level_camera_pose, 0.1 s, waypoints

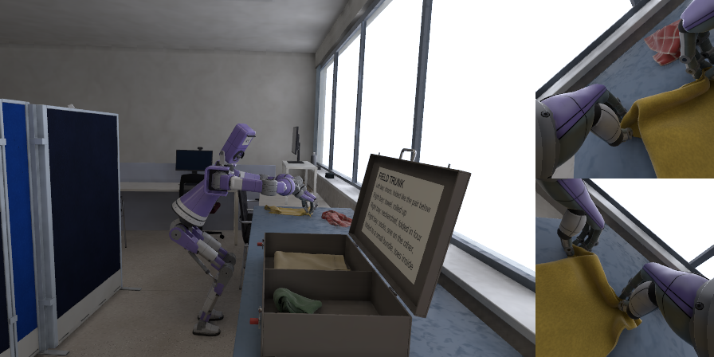R 288 515 2340, 11 99 2, 97 -11 20, 0, tips 17 45 122, 20 60 126, 3 56 124, -13 52 122. L 321 528 2499, 1 100 0, -99 1 15, 13, tips 15 -35 123, 21 -62 124, 4 -64 124, -12 -62 122. Base. Camera 543, 0 12 99, 100 -3 0
R572629835511599502597489520000t500500500i500500500m500500500r500500500 L580632875501600500401501515013t500500500i500500500m500500500r500500500 B500500500

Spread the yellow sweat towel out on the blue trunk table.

R572629835510599502597490520000t504529483i499476489m502491496 L580633875500600500401500516000t504467485i499519493m500511497r500504500
